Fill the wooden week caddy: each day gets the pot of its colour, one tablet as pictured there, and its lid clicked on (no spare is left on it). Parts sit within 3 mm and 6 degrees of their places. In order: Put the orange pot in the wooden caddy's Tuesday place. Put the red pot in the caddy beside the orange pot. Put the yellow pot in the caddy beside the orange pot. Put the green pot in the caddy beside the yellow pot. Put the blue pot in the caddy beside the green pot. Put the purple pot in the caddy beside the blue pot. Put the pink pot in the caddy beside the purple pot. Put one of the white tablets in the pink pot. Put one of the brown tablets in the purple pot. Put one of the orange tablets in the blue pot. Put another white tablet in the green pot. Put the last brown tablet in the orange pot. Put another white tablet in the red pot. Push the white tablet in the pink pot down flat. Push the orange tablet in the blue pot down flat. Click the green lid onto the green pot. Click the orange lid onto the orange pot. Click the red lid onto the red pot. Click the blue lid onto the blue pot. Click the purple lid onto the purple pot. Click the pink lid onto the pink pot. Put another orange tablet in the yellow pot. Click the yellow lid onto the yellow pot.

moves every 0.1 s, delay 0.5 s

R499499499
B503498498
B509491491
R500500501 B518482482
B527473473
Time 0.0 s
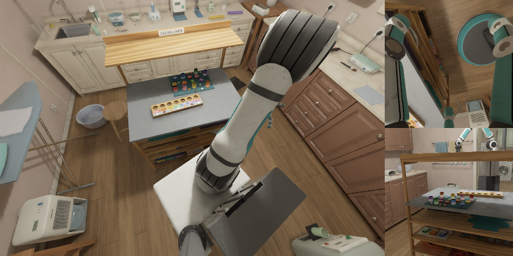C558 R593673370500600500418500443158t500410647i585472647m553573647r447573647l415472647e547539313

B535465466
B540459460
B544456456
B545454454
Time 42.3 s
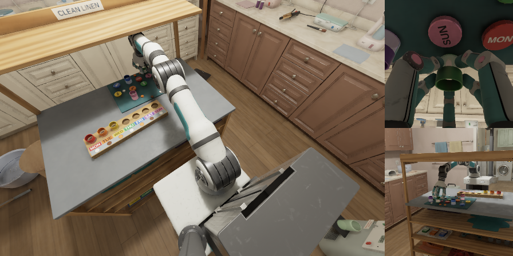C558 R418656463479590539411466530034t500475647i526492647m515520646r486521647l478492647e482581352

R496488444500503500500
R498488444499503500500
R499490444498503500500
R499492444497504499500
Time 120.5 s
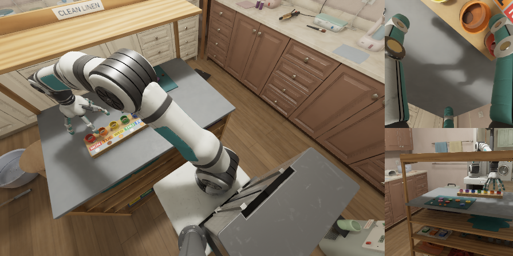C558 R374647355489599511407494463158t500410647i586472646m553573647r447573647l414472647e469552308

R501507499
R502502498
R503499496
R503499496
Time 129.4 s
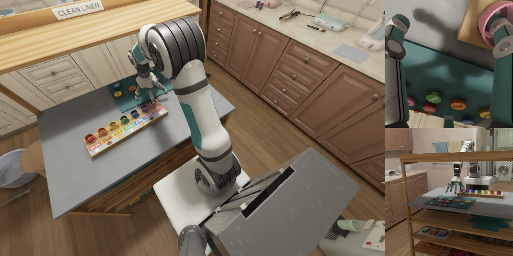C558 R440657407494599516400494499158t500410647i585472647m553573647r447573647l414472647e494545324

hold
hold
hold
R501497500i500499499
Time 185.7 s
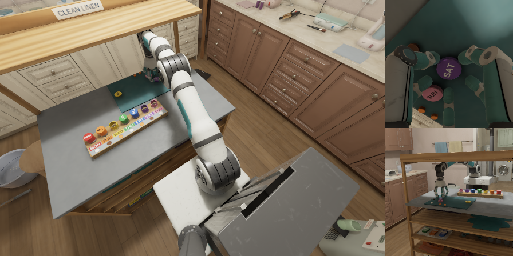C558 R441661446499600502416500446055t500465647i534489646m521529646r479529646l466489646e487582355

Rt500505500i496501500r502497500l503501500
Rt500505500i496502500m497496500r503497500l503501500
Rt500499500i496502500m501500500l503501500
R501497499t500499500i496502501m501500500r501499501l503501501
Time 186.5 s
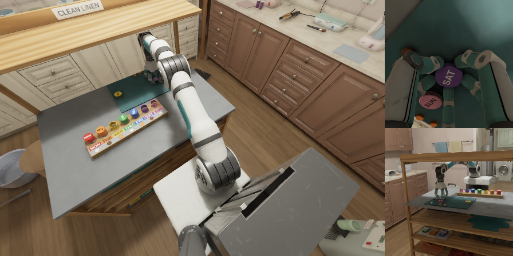C558 R441665446499600502415500447039t500474647i526492646m516523647r483524646l472491646e487583355

R499490455501497501500t500513494i481506491m489485492r511485492l516505492
R498489450501496501500t500513494i481506490m488485491r512484491l517506491
R497487447500495500500
R496484445500495500500
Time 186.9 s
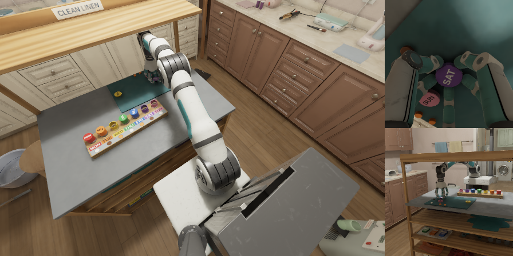C559 R441663442499600502416500446040t500473647i525492647m517523647r483524646l474492647e487577352

R495483445499495500500
R495483445499495499500
R495484445499495499500
R495487447498495499500
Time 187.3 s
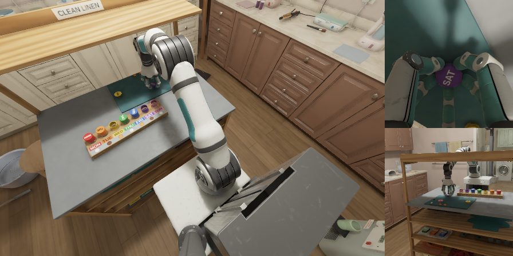C558 R440658423497600504419500441036t500476646i524493646m516521646r483522646l475492646e490558338

R496490449498495499500
R497494454499496500500
R498497461499497500500
R500500473
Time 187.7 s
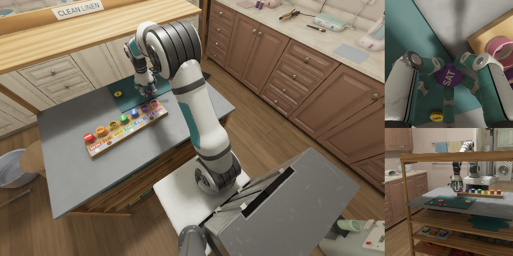C558 R437652399498600504424501435036t500476646i524493646m516521646r483522646l475492646e493545322

R500500488
hold
hold
R502499500
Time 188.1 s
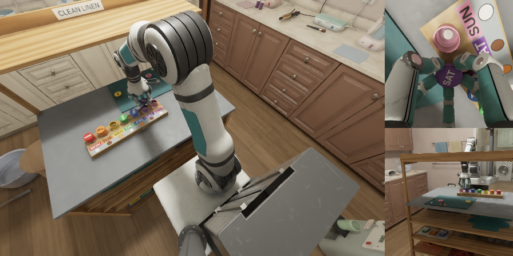C558 R435649380498600503428501431036t500476646i524493646m516521646r483522646l475492646e497538311

R503500500
R504503501
R504506502
R503507501
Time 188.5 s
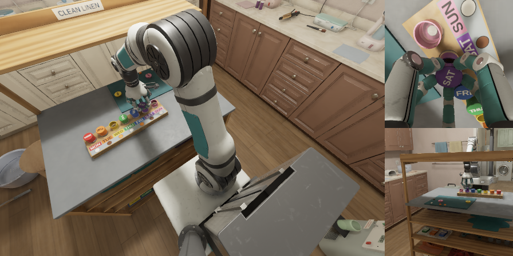C558 R435649377498600502428501431036t500476646i524493646m516521646r483522646l475492646e497538310

R501508500
R501508499
R501508499t500511495i482505491m489485491r513486491l516506492
R501511499
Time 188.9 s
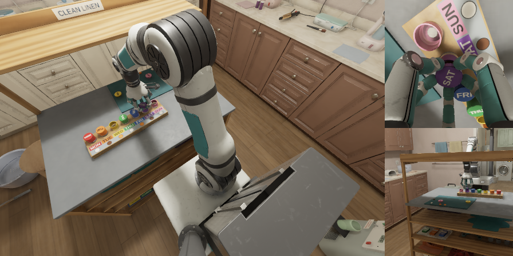C558 R436651377498600502428500431036t500476646i524493646m516521646r483522646l475492646e497538310

R501512499t500512495i482506491r511485492
R502512499
hold
hold
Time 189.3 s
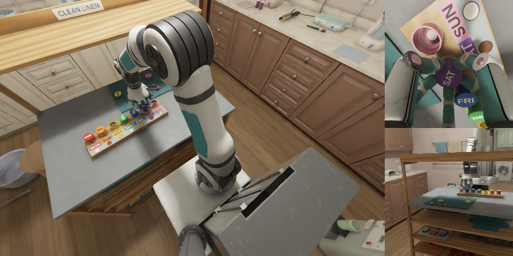C558 R436653377498600503428500431036t500476646i523493646m516521646r483522646l475492646e496538312

R501506500t500506497i491503496m494493496r506492496l509503496
R502500499t500499500i499500500m500499500r500499500l501500500
R501499499i501500500m501500500r500501500l499500500
R501499500
R502499500t500499500m500501500r500500499
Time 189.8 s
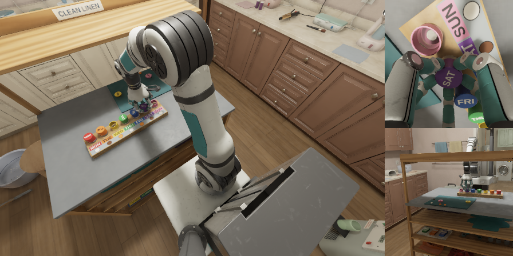C558 R435654378498600503428500431036t500476646i523493646m516521646r483522645l475492645e496539312

Ri501500500r499500500l499500500
R501496499t500495500i505498500m502504500r497504500l495498500
R501493499t500494500i508497500m504505500r496506500l493498500
R501490500t500494500i506498500m503505500r497505500l495498500
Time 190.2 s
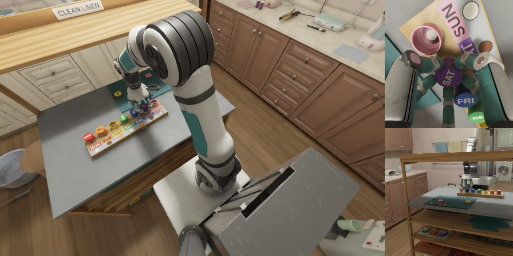C558 R436653377498600502428500431040t500474646i525492646m517522646r482523646l473491646e496538311

R501488502m501502500r499502500
R500486510500502501500r501499500l500500501
R498487520501504501500
R497494532502507502500
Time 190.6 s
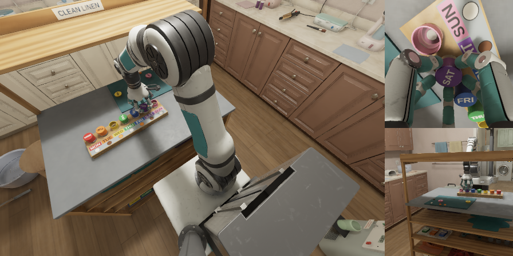C558 R436652377498600502428500431047t500470646i529491646m519525646r480526646l470490646e497538311

R497501541502508502500r501500501
R497508548503510503500
R496512552503511503500
R496515553504512504500
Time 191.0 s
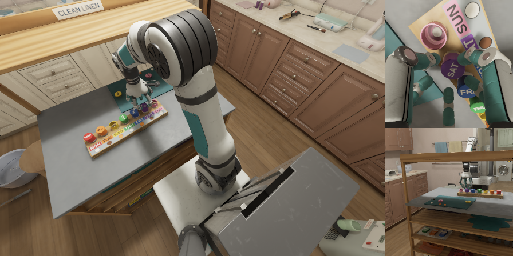C558 R435647381498600503426500433052t500466646i532490646m520528646r479528646l467489647e497538312

R496516553504513504500
R496516553504513504500
R496516553504513504500
R496515554503513504500
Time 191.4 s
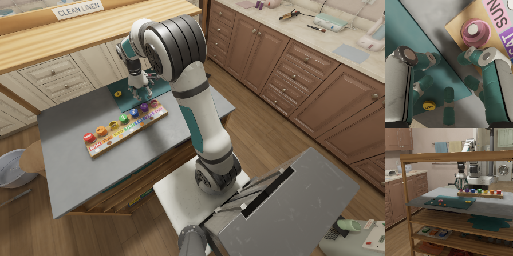C558 R433650401495600507417499444052t500466646i532490646m520528646r480528647l468489647e492545323

R495512553503512503500
R495507550502510502500
R494502544501508502500
R495498537501506502500
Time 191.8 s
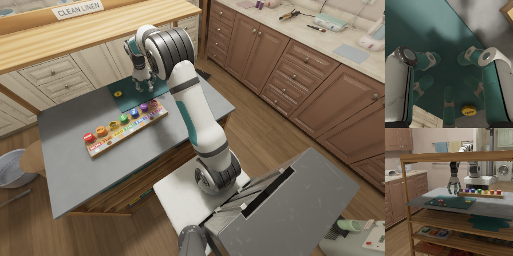C558 R431657424492599512408497460052t500466646i532490646m520528646r480528647l468489647e488557336

R496496530501505501500
R497495524500504500500
R498497514
R500498505501501501500
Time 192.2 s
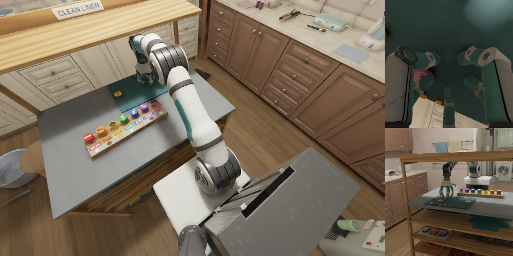C558 R428660445491598515403495475052t500466646i532490646m520528646r480528647l468489647e484575349

hold
hold
R501505499499500499500
R500511498498500498500
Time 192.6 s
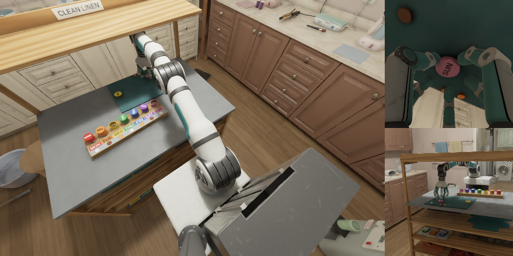C559 R427660455491598515402494480052t500466646i532490646m520528646r480528647l468489647e482592356

R500511498
R501507498498500499500
R504504494497500498500
R507503490495500498500
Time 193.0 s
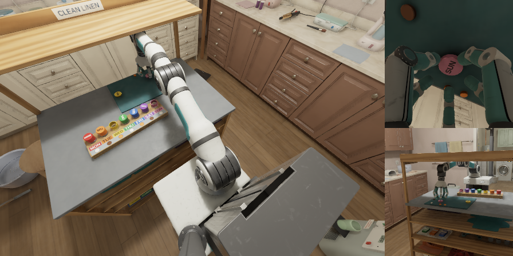C558 R427660456491598516402494481052t500466646i532490646m520528646r480528647l468489647e482593357

R509500485494500497500
R510501483494500496500
R510501482494500496500
R510501482494500497500
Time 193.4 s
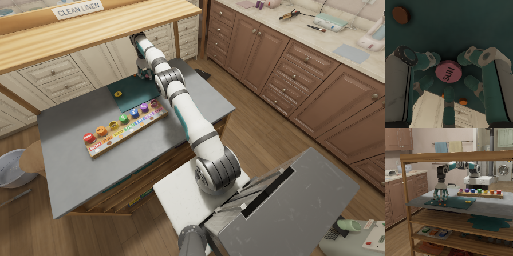C558 R427664455494599512402496481052t500466646i532490646m520528646r480528647l468489647e481599358

R510500484
R508499487
R504498495
R499499502501500501500
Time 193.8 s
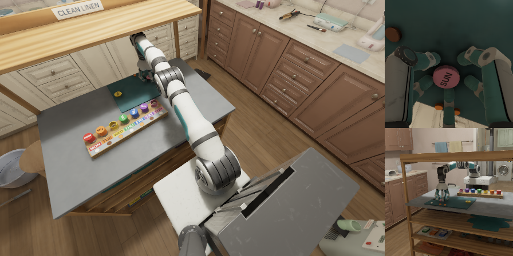C558 R431665448499600504402499481052t500466646i532490646m520528646r480528647l468489647e481595357

R498500504
hold
hold
hold
